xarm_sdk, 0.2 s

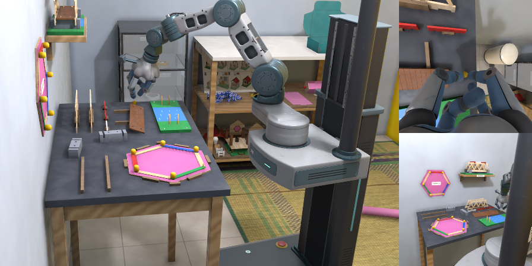R 440 -524 831, 23 -31 -92, -81 -59 0, 19, tips 0 -18 158, 20 0 157, 0 20 158, 24 0 98. Camera 903 1321 1442, -34 -86 -38, -93 35 4
arm.set_servo_cartesian([439.5, -524.3, 830.7, -179.9, -23.0, -53.8])
arm.set_gripper_position(101)
arm.move_thumb(0.0, -18.1, 157.7)
arm.move_index(19.6, 0.0, 157.2)
arm.move_middle(0.0, 19.9, 157.7)
arm.move_ring(23.5, 0.0, 98.3)

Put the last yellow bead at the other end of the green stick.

arm.set_servo_cartesian([440.4, -525.6, 826.3, -180.7, -23.0, -54.0])
arm.set_gripper_position(98)
arm.move_thumb(0.0, -18.3, 157.3)
arm.move_index(19.9, 0.0, 157.3)
arm.move_middle(0.0, 19.8, 157.7)
arm.move_ring(23.4, 0.0, 98.3)
